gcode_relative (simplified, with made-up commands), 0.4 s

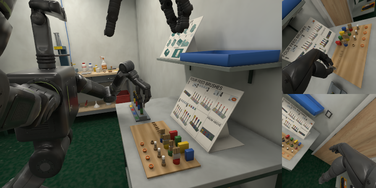R 325 -424 497, 1 0 -100, 100 -1 1, 96, tips 15 -12 123, 21 106 124, 4 106 125, -13 107 122, -28 104 102. L 436 139 169, 0 0 -100, -76 64 0, 3, tips 15 -38 124, 24 -56 125, 6 -56 125, -10 -41 61, -21 -40 55. Base. Camera 255 -701 462, 19 94 -28, 97 -22 -7

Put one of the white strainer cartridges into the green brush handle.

T1 G91 G1 X-0.3 Y0.5 Z0.2
T2 G91 G1 X5.0 Y87.6 Z24.3 A0.1 B0.0 C11.2 S0.0
